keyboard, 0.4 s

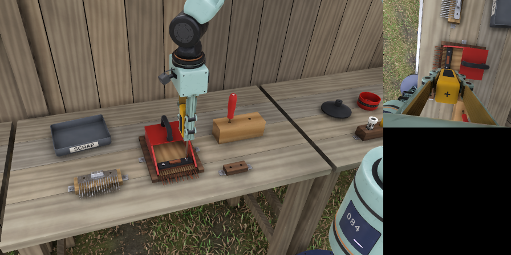R 5 657 836, 0 100 1, -31 -1 95, 41. Base. Camera 825, 2 61 79, 100 -3 0

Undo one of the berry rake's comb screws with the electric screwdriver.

> a25 r26 s8 x10
